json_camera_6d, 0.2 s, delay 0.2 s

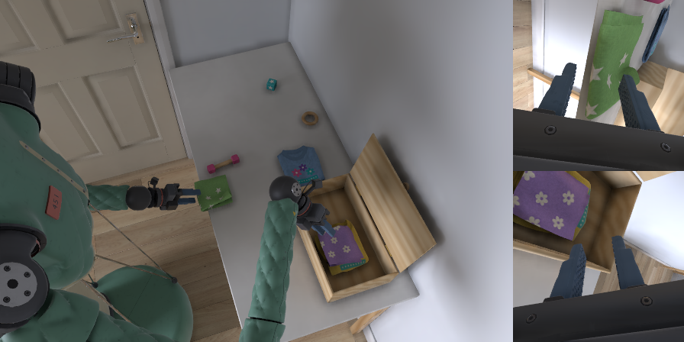R 209 180 1242, 62 60 50, 64 -2 -77, 30. L -229 94 1533, 85 1 53, 44 -57 -70, 48. Base. Camera 2155, -1 -51 -86
{"right": {"position": [0.209, 0.180, 1.242], "rotation": [0.447, -0.801, 0.399, 0.641, -0.024, -0.768], "gripper": 0.030}, "left": {"position": [-0.229, 0.094, 1.533], "rotation": [-0.296, -0.824, 0.484, 0.442, -0.567, -0.695], "gripper": 0.048}, "base": [0.000, 0.000, 0.000]}

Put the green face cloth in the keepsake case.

{"right": {"position": [0.194, 0.207, 1.209], "rotation": [0.292, -0.852, 0.435, 0.672, -0.141, -0.727], "gripper": 0.032}, "left": {"position": [-0.208, 0.090, 1.537], "rotation": [-0.295, -0.824, 0.483, 0.442, -0.566, -0.696], "gripper": 0.048}, "base": [0.000, 0.000, 0.000]}
